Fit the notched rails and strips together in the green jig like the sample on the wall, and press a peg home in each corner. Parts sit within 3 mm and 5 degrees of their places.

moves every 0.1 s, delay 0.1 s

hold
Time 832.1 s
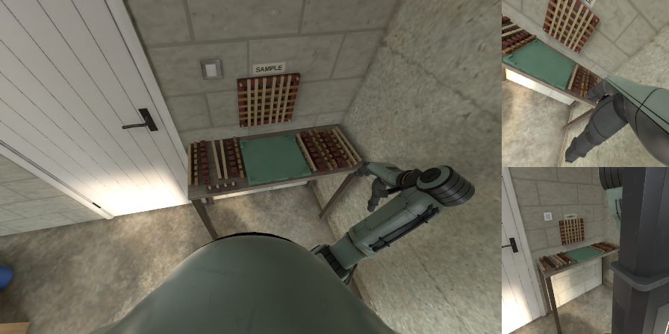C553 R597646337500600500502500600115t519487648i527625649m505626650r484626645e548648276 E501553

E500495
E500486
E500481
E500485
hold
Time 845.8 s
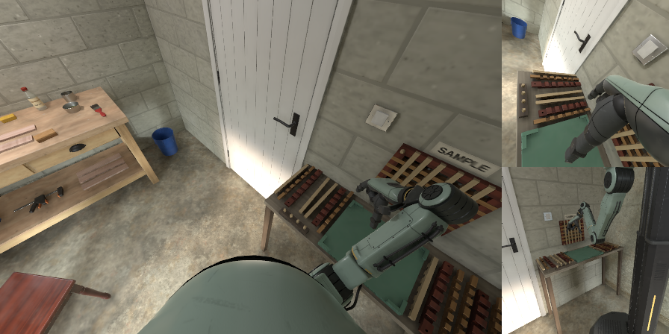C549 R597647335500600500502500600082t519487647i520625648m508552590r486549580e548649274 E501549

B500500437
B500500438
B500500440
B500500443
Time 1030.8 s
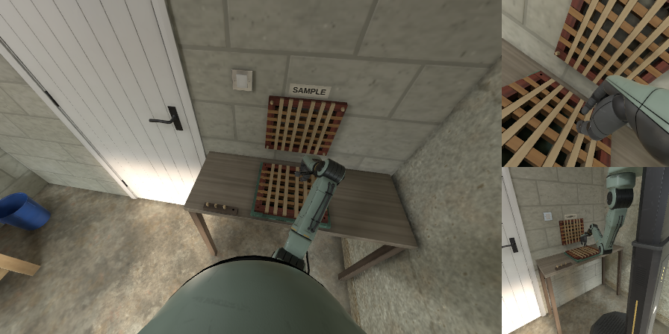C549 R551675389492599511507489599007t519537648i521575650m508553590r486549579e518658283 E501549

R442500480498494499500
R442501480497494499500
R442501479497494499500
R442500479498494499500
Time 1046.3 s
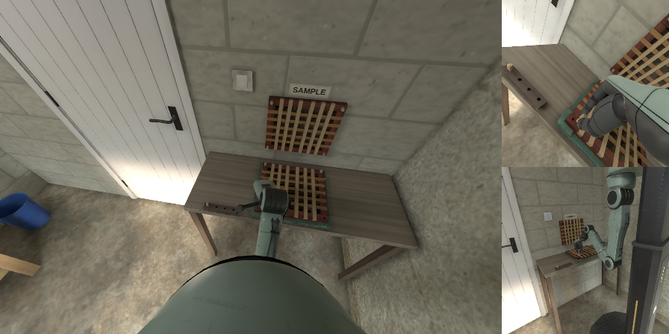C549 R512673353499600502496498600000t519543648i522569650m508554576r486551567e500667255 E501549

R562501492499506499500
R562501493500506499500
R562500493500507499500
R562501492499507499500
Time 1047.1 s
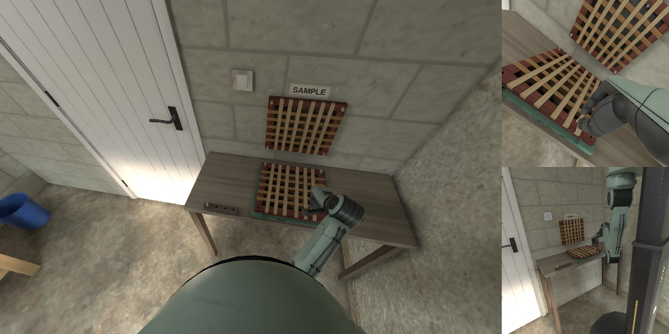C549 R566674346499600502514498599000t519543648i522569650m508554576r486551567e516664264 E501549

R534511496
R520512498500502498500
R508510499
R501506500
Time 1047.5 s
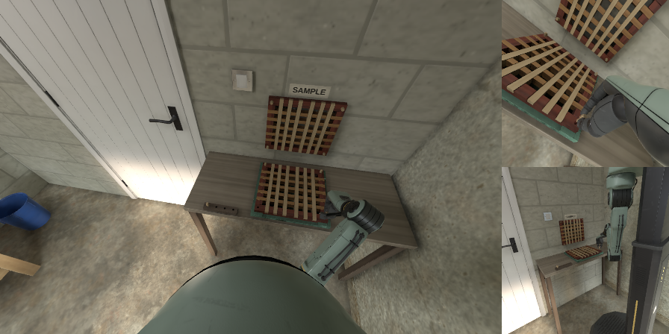C549 R576679344500600501517499599000t519543648i522569650m508554576r486551567e519663264 E501549

R499503500
hold
hold
hold
R500502499
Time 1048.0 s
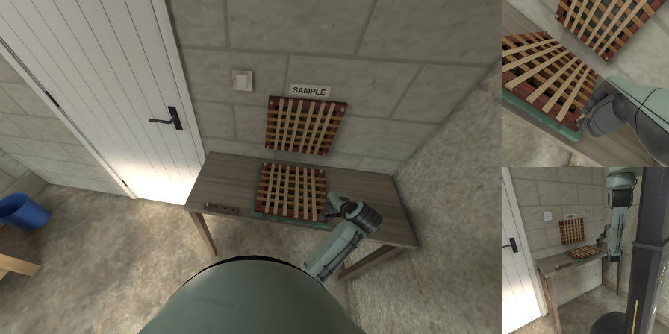C549 R576680345500600501517499598000t519543648i522569650m508554576r486551567e519664264 E501549

R500503499501500499500
R500504500
R499505500
R500506500
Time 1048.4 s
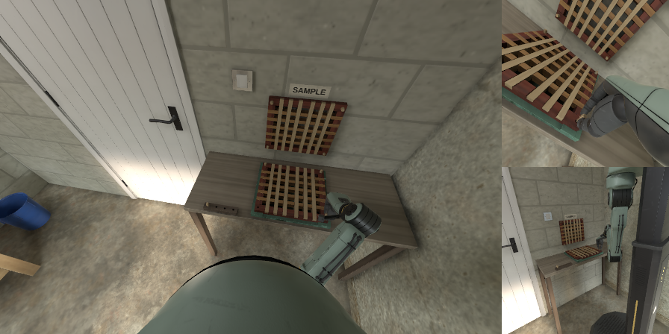C549 R576682344501600502517498598000t519543648i522569650m508554576r486551567e517664263 E501549

R500507500
R500507500
R500507499
R500506499
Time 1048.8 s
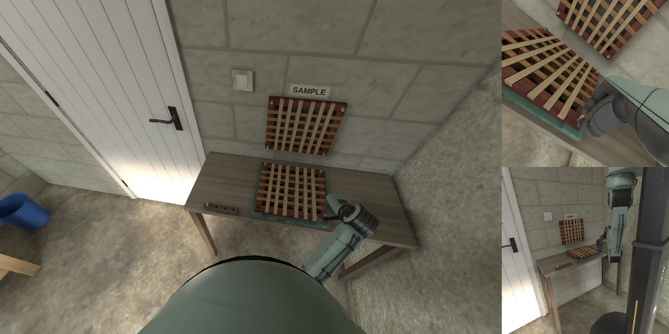C549 R576684345501600502517497598000t519543648i522569650m508554576r486551567e517664262 E501549

R500504500
hold
hold
Rt503510497i502490497
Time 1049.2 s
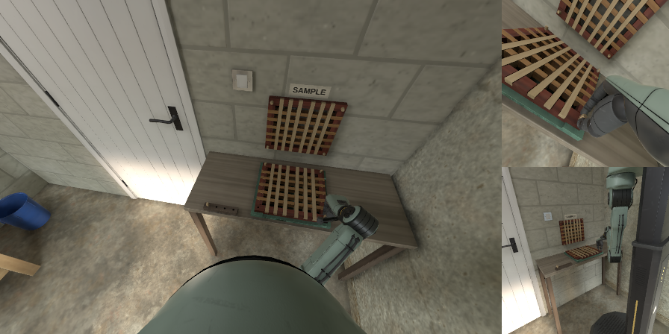C549 R576685344501600502517497598000t519543648i522569650m508554576r486551567e516664262 E501549

Rt501503499i501497499
Rt500499500i500501500
hold
Rt500499500
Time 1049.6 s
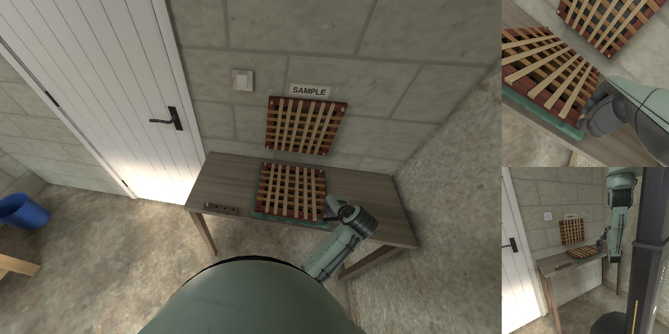C549 R576685344501600502517498598002t519541649i522571650m508554576r486551567e516664262 E501549

Rt500499500i500501500
Rt500497500i500503500
Rt500496500i499504500
Rt500497500m500500501r500500501
Rm500500502r500498505
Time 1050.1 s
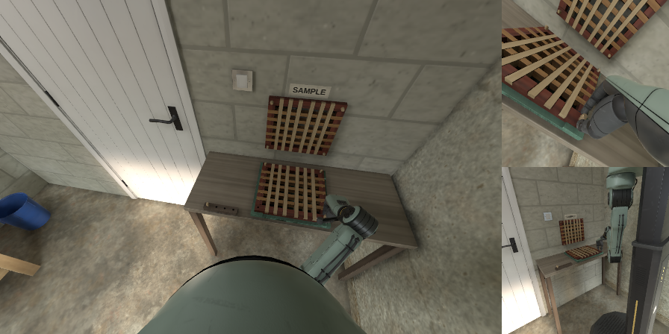C549 R576685344501600502517498598007t519538649i521574650m508554576r486551567e516664262 E501549

R500499500501500501500m500499509r500499506
R500496500503500502500m500499506r500499506
R500491499505501504500m500497506r500499507
R501486498505501505500m500498505
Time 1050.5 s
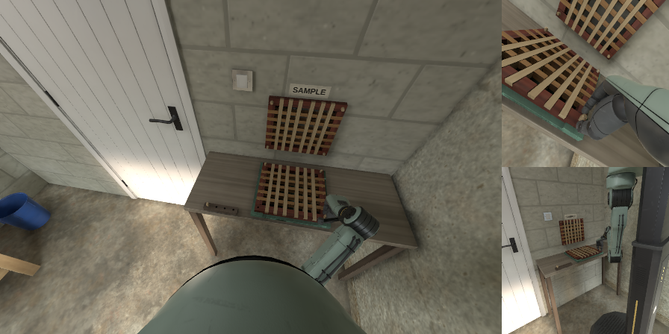C549 R576684344499600505517495598007t519537649i521575650m508552583r486550574e517664261 E501549

R501485497506500505500r500499504
R499491489506500505500
R498499480505500505500m499501502
R498506485503500503500r500500501
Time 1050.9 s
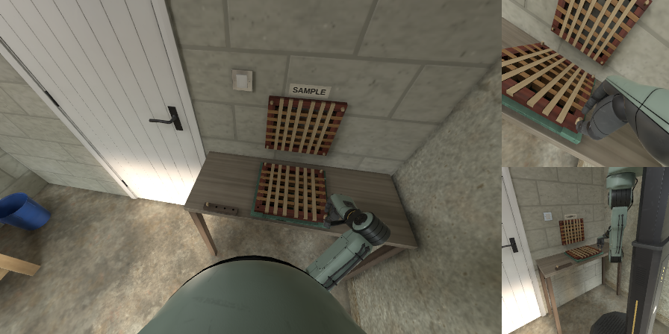C549 R576679341491599514519488597006t519537649i521575650m509550587r486549579e516665258 E501549

R499509495
R500510500m500501501
R500511500m500501501
R500514500
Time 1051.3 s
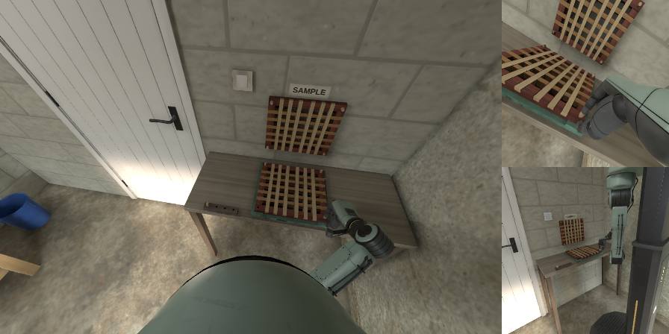C549 R576681339490598517519485597007t519537649i521575650m508551589r486549580e515665257 E501549

R500515499499500501500
R500513499
R499514499i500501500
R499515499
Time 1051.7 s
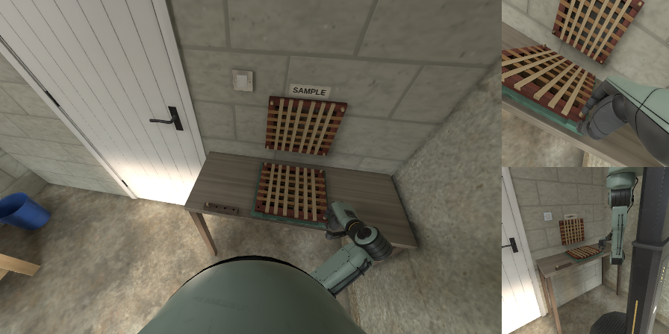C549 R576683339490598518519484597007t519537649i521575650m508552589r486549580e514666257 E501549

R500515499
hold
R499514500
R499513500
R499506500i499501501
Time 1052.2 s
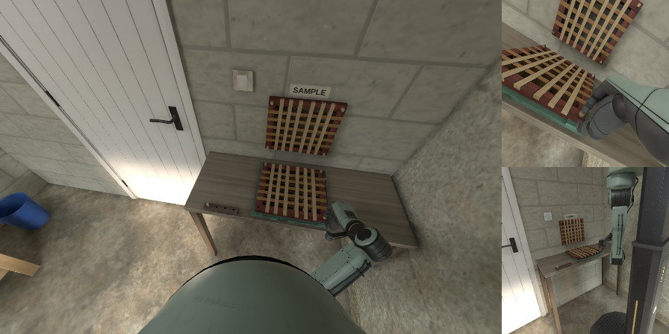C549 R576683339490598519519483597007t519537649i521575649m508552589r486549580e514666256 E501549

R497497500
R485486503497499500500
R469477506497497499500i500499500
R453482508498496499500
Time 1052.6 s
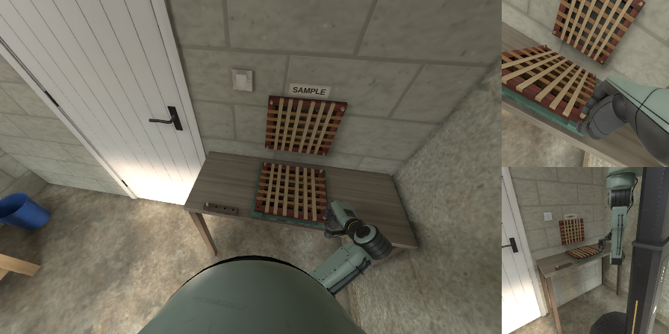C549 R570679339490598516518486597008t519537649i521576651m508552589r486549580e512666256 E501549

R444492510498495499500
R441498512498494499500
R440499512498494499500
R439500511498495499500
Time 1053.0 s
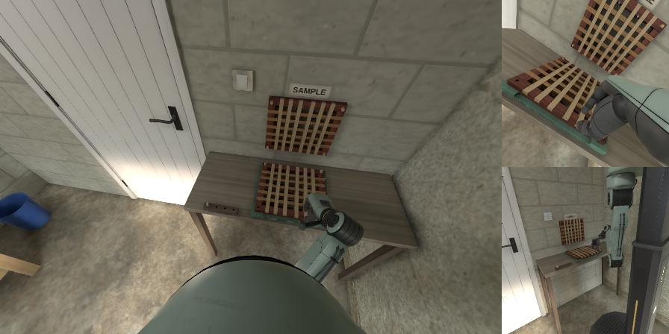C549 R547675344491599512510489599007t519537649i521575650m508552589r486549580e503667252 E501549

R440500511499495499500
R442500511499494499500
R444500511499494500500
R445500510499495500500
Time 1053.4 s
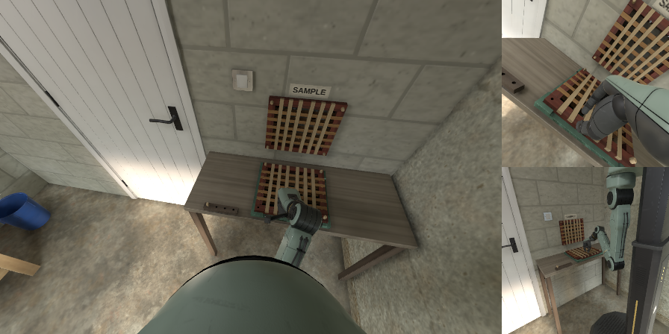C549 R521675348493599508502492600007t519537649i521575650m508552589r486549580e498668248 E501549

R445500510499495499500
R445500510499494499500
R445500511499494500500
R445500511499495500500
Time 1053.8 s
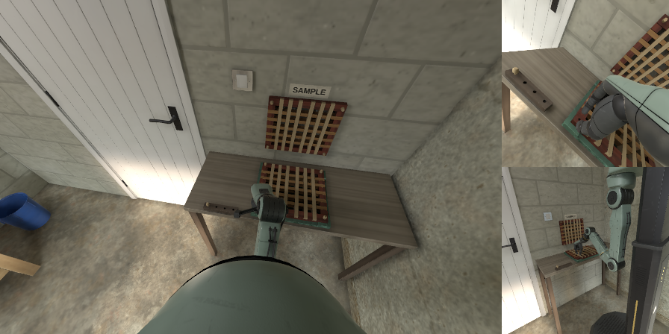C549 R496675352495600505494494600007t519537649i521575650m508552589r486549580e498668249 E501549

R444500511499495499500
R443500511499495499500
R441501511499494499500
R441504512499494499500
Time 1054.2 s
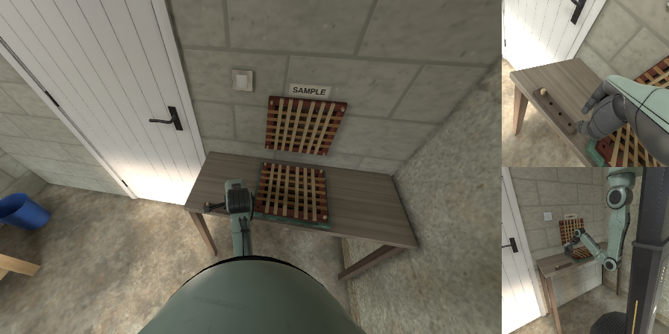C549 R471675357498600503486497599007t519537649i521575650m508552589r486549580e495667257 E501549

R445509511499495499500
R455514509500496500500
R471518505500497500500
R486516503
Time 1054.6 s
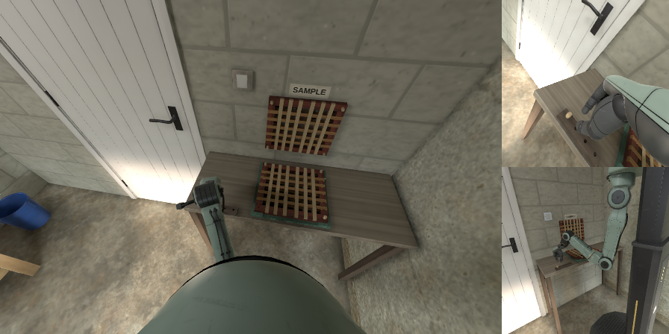C549 R450680360500600502479498598007t519537649i521575650m508552589r486549580e490666262 E501549

R495509502
hold
hold
hold
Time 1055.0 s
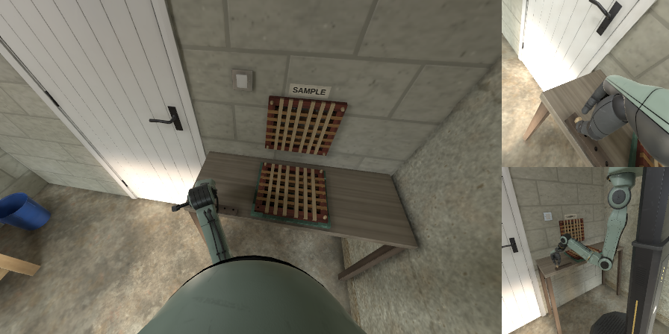C549 R447684361500600502479498598007t519537649i521575650m508552589r486549580e490666262 E501549

hold
R500505500500499500500
R500509500
R500510500
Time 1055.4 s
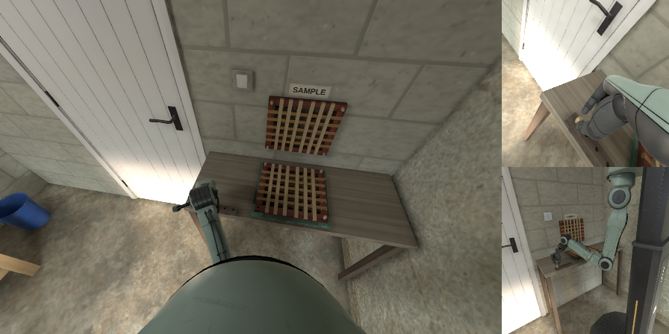C549 R447685361500600502478498598007t519537649i521575650m508552589r486549580e490666261 E501549

R500509500
R500507500
R501505500
hold
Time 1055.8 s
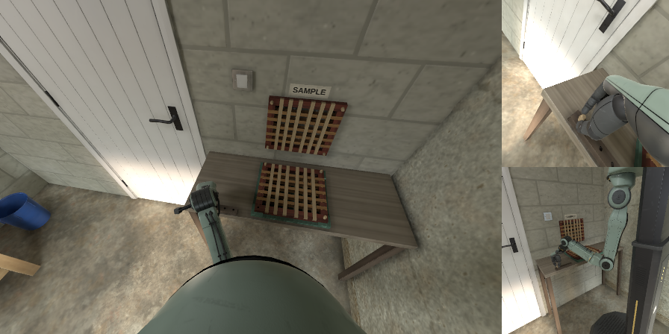C549 R447689361500600502478498598007t519537649i521575650m508552589r486549580e491666260 E501549

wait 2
Rt500503500i500496500
Rt501505500i501494500
Ri501494500
Rt500504500i501494500
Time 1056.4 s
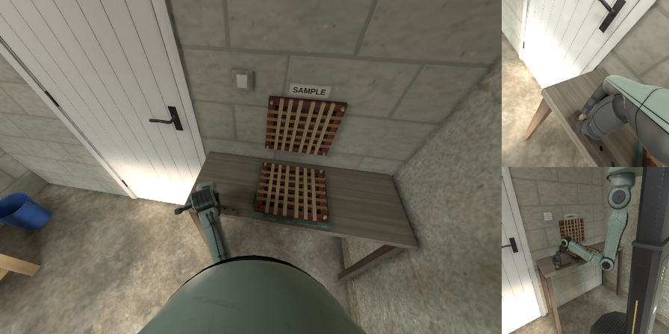C549 R448689361500600502478498598002t519540649i521571651m508552589r486549580e491666260 E501549

Rt500501499i500497499
Rt500506498i501492497m500500498r500500498
Rt501512496i502488495m500500496r500500496
Rt501514496i502487496
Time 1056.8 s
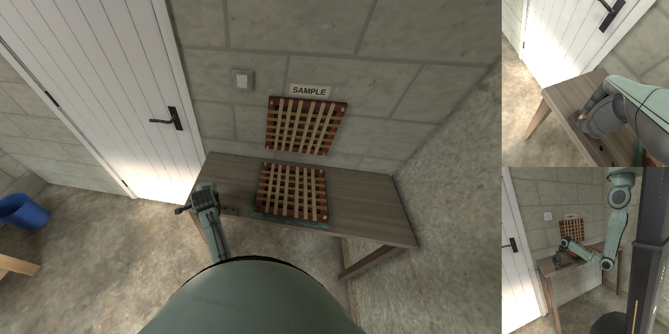C549 R448689361500600502478498598001t519541648i522569650m508552588r486549579e491666260 E501549

R500498500i502488496m500500496r500500496
R500494500t502513496m500500496r500500497
R500489500m500500496r500500497
R500484500m500500496r500501497
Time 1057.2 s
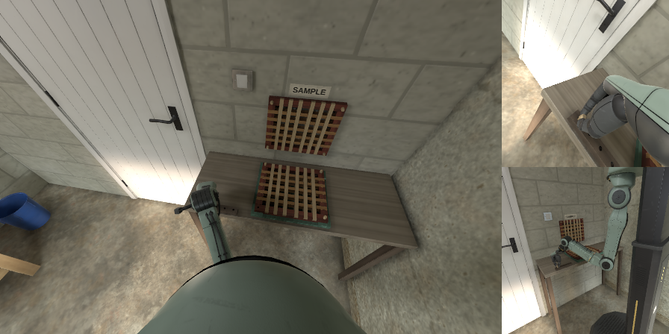C549 R447687361500600502478498598000t519542648i522569650m508552583r486549574e490666261 E501549

R505478499500501500500
R514471499500503500500m500500496r500501497
R528474498500505500500
R545483497499508500500m500500497r500501497
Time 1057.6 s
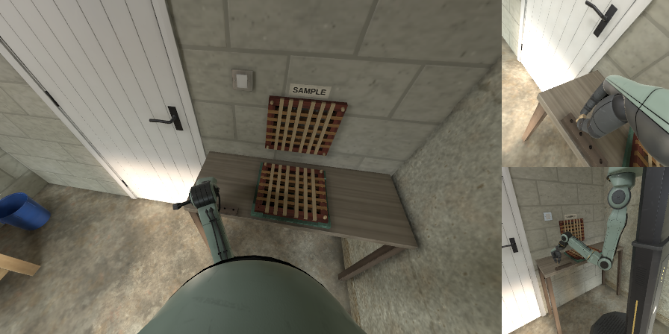C549 R452676361499600503481497598000t519542648i522569650m508553579r486550571e490666263 E501549

R555492496499511500500m500501498
R558497495499512500500
R558500495500512499500m500501499r500501499
R558501496500512499500
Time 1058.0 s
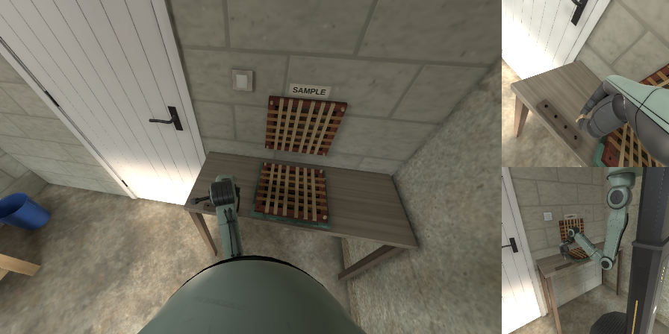C549 R475673359499600502497498600000t519542648i522569650m508554577r486551568e495667259 E501549

R556503496500511499500
R553507496499511498500
R543509497500509498500
R530512498500506499500
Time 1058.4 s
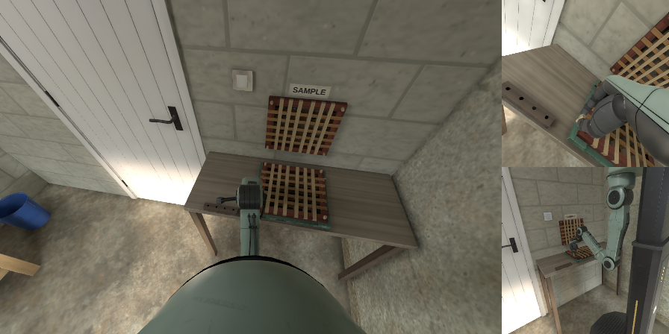C549 R499675357500600502513498599000t519542648i522569650m508554576r486552568e498667255 E501549

R517512499500504499500
R507509500
R501505500
R500502500
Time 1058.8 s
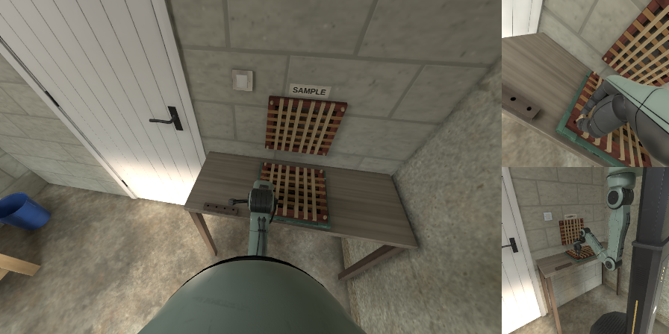C549 R505679357500600502518498598000t519542648i522569650m508554576r486552568e498667252 E501549

hold
hold
R500502500
R500504500501499501500t503512497
R499505499
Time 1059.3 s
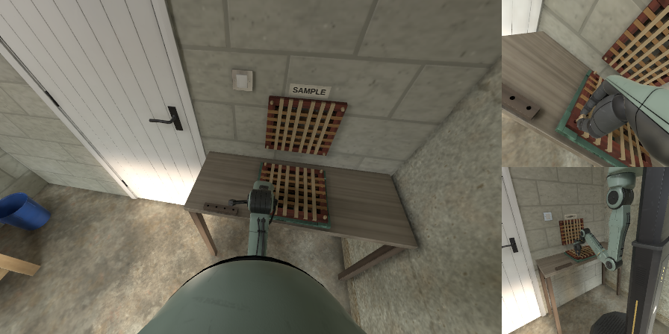C549 R505680357500600502517498598000t519542648i522569650m508554576r486552568e498667251 E501549

R500506499500500501500
R500506500
R500507501
R500507500
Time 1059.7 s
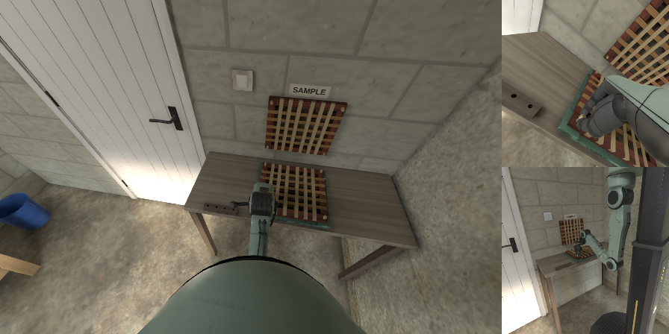C549 R505683357499600503517498599000t520542649i522569650m508554576r486552568e498667250 E501549

R500507500
R500506500
R500504500
hold
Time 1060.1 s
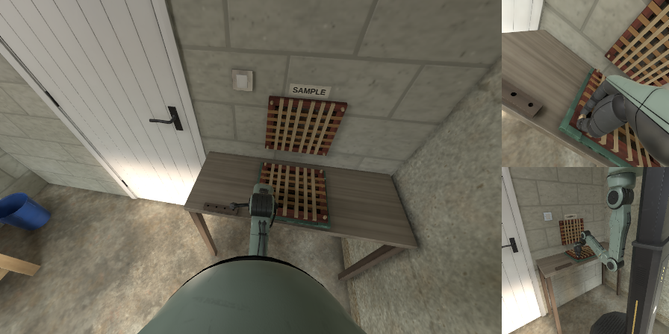C549 R505684357499600503517497599000t520542649i522568650m508554576r486552568e498668249 E501549

hold
R500500500
hold
hold
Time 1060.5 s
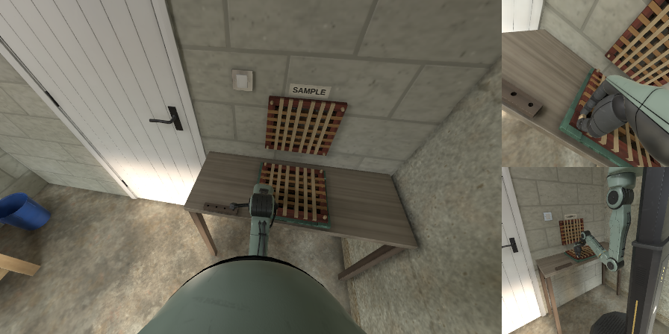C549 R505684357499600503517498599000t520542649i522568650m508554576r486552568e498668249 E501549

hold
Rt502511497i501490497
Rt501505499i501496499
Rt500499500i500501500
hold
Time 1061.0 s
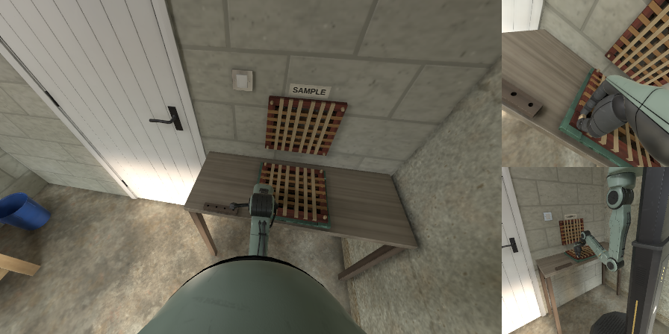C549 R505684357499600503517498599002t519541649i522570650m508554576r486552568e498668249 E501549

Rt500499500
Rt500499500i500501500
Rt500498500i499502500
Rt500496500i499504500
hold
Rt501499500i500503500m500498504r500498504
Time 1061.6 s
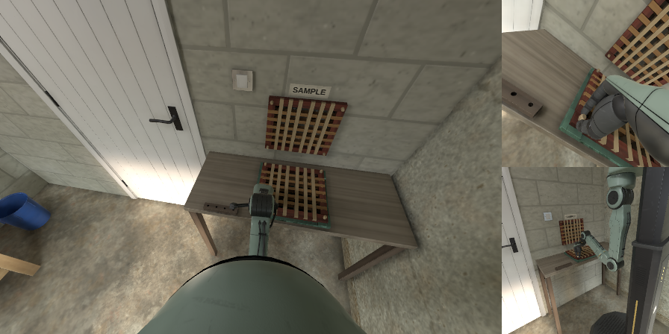C549 R505685357499600503517498599008t519537649i521573650m508554576r486552568e498668249 E501549

Rm500497505r500497507
R500497500502500501500t500501500m500499509r501497508
R501493499505500503500m500501506r500499507
R502489498506501504500m500500504r500500505
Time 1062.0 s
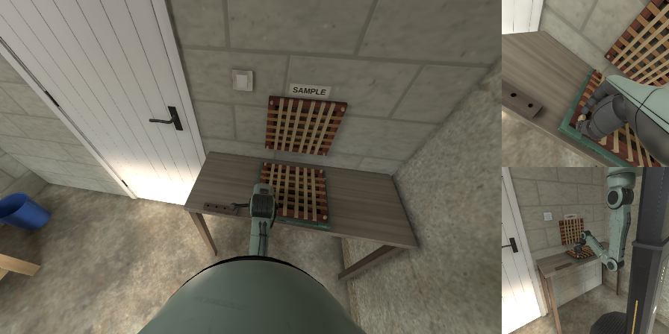C549 R505683357497600506517495598007t520537649i521575650m508552584r487548576e498668247 E501549

R501486497506501504500m500500503
R499490491506500504500m500500503r500500502
R497498482505500504500
R498505484503501503500m500501502
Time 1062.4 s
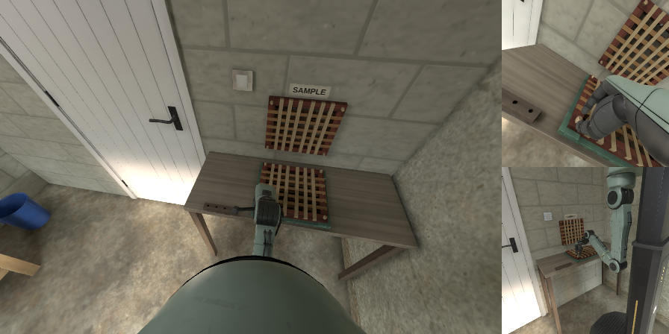C549 R504679353491599514518487597007t519537649i521575650m508552588r486548579e496667239 E501549

R499508492m500500502
R499509499
R500511500m500500501
R500513499
